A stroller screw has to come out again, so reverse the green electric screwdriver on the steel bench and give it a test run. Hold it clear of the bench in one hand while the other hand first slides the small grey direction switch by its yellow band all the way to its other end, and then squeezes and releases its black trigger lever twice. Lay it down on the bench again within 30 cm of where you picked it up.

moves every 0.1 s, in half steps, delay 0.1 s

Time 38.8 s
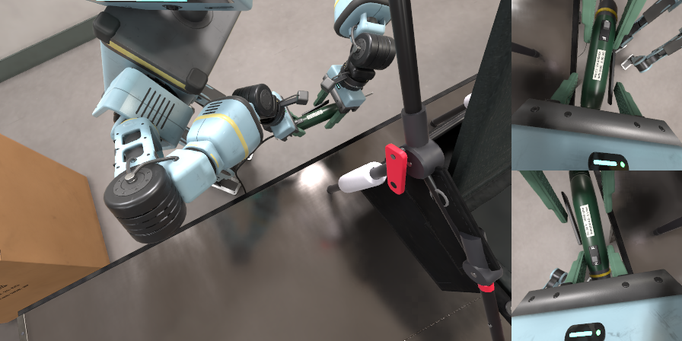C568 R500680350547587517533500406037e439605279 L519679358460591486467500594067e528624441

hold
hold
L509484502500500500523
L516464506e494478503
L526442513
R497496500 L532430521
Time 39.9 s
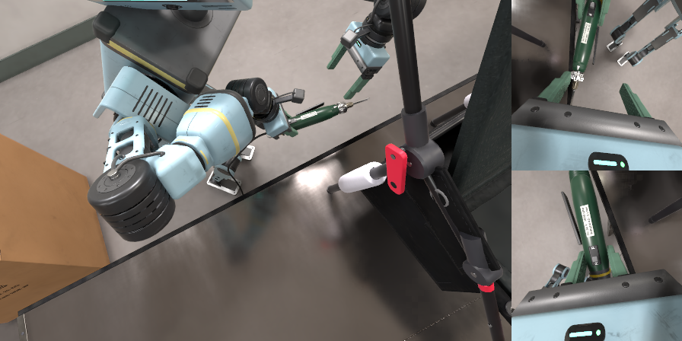C568 R494675348540591512526501403037e435601280 L529657371460591486467500594090e527615450

R424444476498526526500 L507484522
R422444472501526525500 L502492510
R422448469502528524500e439500487
R424454465504530522500 L500500500
R426458459504532520500
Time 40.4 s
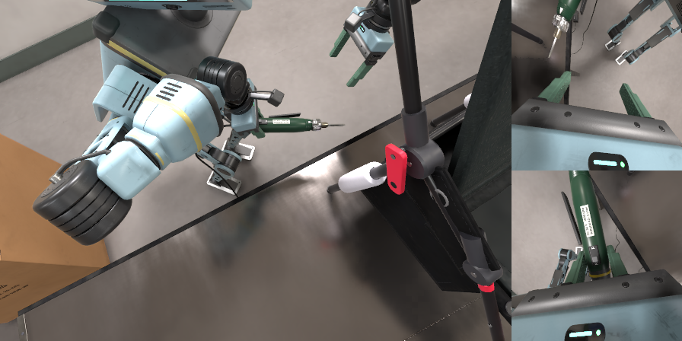C568 R476663341522597504503504400037e419596278 L530654375460591486467500594090e527613455

R433466452504532517500
R441476446503534514500
R455488437505536510500
R466498428502538504500e442564471
R478508420499538501500e449570472
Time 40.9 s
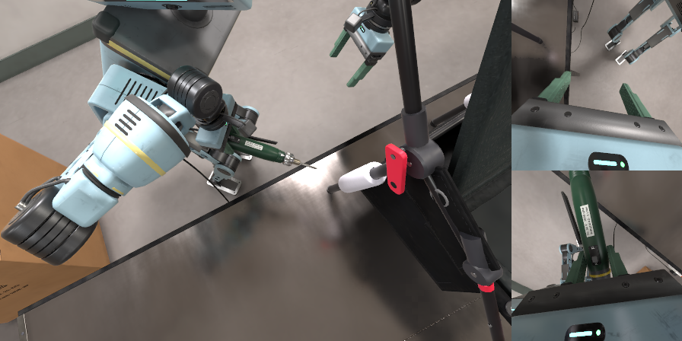C568 R458656326509600503469506405037e401604272 L530654375460591486467500594090e527614455

R487516417497538497500e455574478
R492524417496538496500 Le497494500
R495530417493538493500
R499534415491536492500
R502538415491536492500
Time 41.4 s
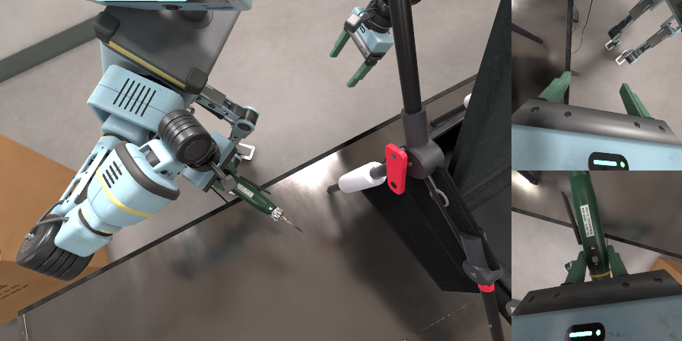C568 R456662305512599496439505421037e389624265 L530654375460591486467500594090e526613455

R502542415490536493500
R502544415487536493500
R502544415487536493500
R502546415486538495500
R504548414486536495500
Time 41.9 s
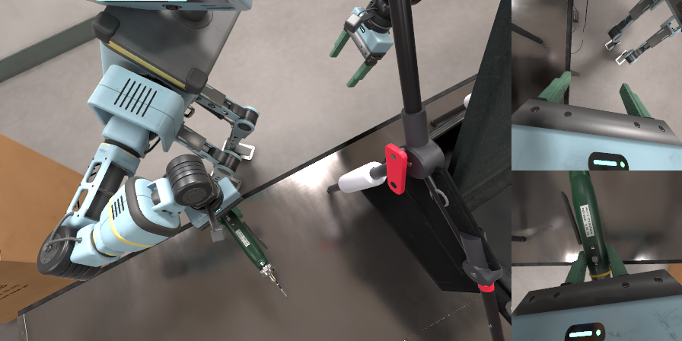C568 R457673285515598485419504442037e382643264 L530654375460591486467500594090e526613455

R504548414483536495500
R502548415483536495500
R502548415483536498500
R502550415483536498500
R502554418483534498500
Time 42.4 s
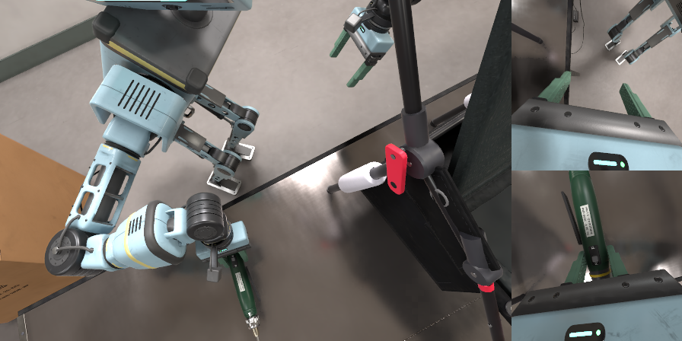C568 R458686263511594469404502472037e379651266 L530654375460591486467500594090e526613455

R502564436487526499500
R501572457490518499500
R499566477
R498552493494502500500
R499534499
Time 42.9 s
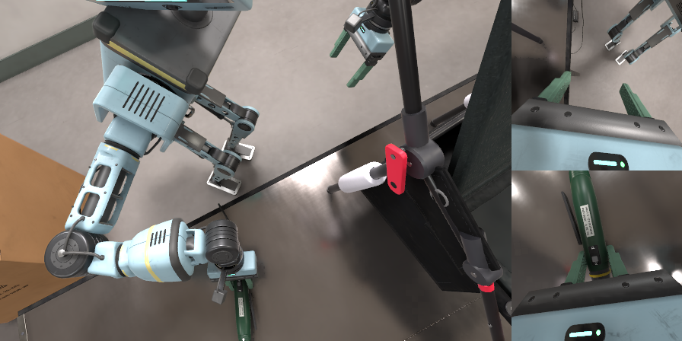C568 R459705249504591460400501492037e380650265 L530654375460591486467500594090e526613455

R500518500
R500506500
hold
hold
R500500500
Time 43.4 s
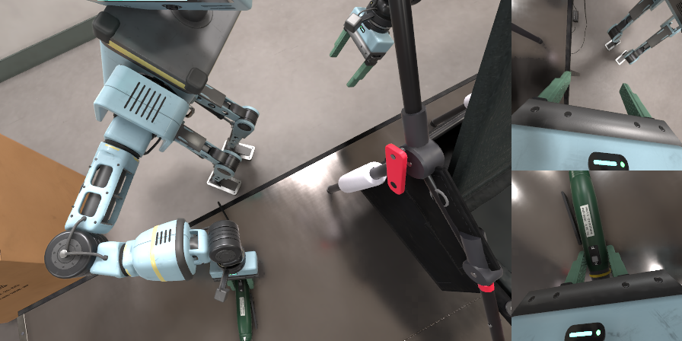C568 R459708249504591458400501492037e380649265 L530654375460591486467500594090e526613455

R500500500500500500527
R500502500499500501500
hold
R500502500
R500502500500500500508
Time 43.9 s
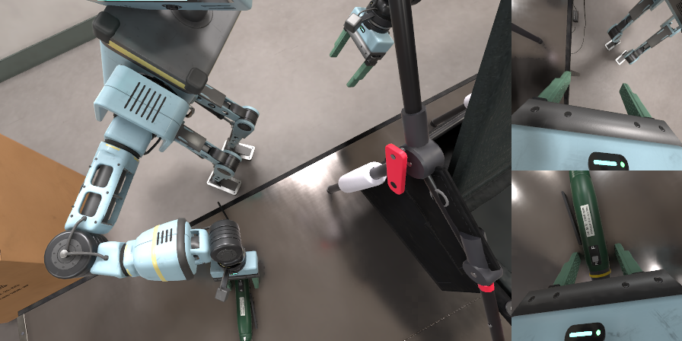C568 R459709249503590457400500492064e381648265 L530654375460591486467500594090e526613455

R499492504
R499476510
R498452523
R499426537
R499414543503500500500
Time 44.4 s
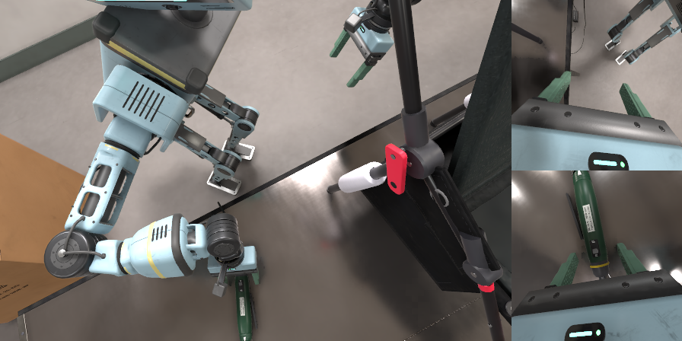C568 R458702252503590457400500492072e380649265 L530654375460591486467500594090e526613455

R499416540
R498434528
R498458520
R500478511
hold
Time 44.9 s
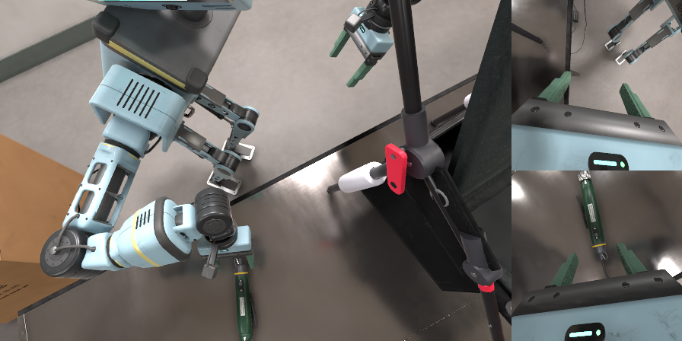C568 R458684260504591458400500492072e382645264 L530654375460591486467500594090e526613455

R500498500
hold
hold
hold
hold
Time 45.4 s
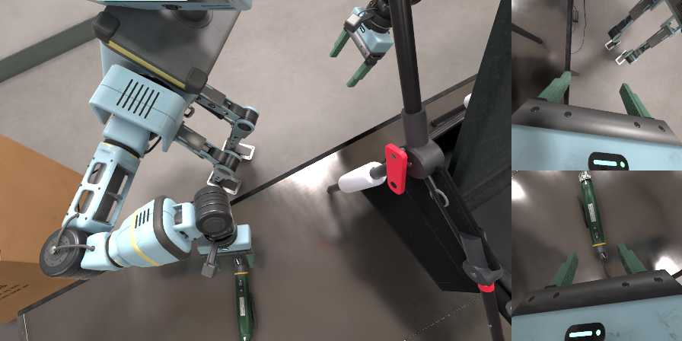C568 R458684260503591458400500492072e382644264 L530654375460591486467500594090e526613455

hold
hold
hold
hold
hold
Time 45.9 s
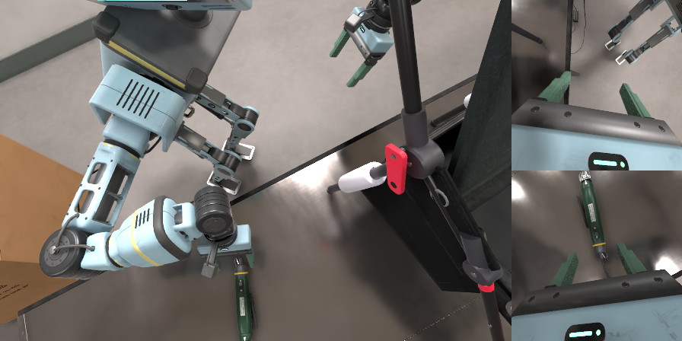C568 R458684260503591458400500492072e382644264 L530654375460591486467500594090e526613455

hold
hold
hold
hold
hold
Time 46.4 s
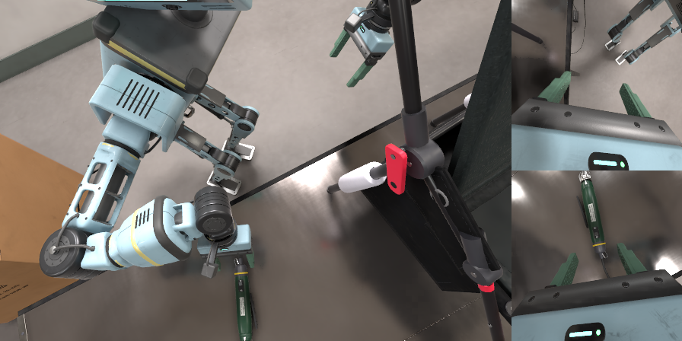C568 R458684260503591458400500492072e382644264 L530654375460591486467500594090e526613455

done
